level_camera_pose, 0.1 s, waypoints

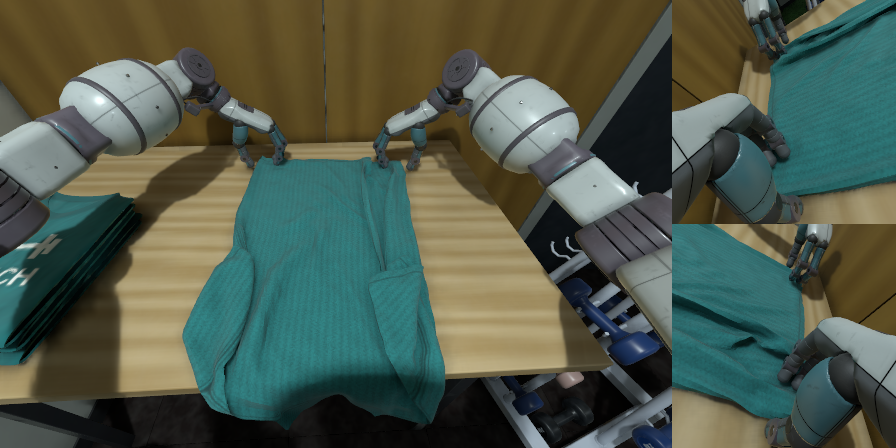R 172 406 666, 1 100 -1, -97 1 26, 49, tips 21 23 153, 30 93 155, 5 93 155. L -205 404 677, 1 100 0, -97 1 -25, 50, tips 21 -23 153, 30 -93 154, 6 -93 154. Base. Head -3 44. Camera 431, 0 70 72, 100 0 0
R543601417501600499403501526049t500500500i500500500m500500500 L449601419501600500403501475050t500500500i500500500m500500500 B500500500 E500500

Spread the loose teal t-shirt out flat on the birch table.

R543602417501600500403501526049 L449602419501600500404501474050 B499500500
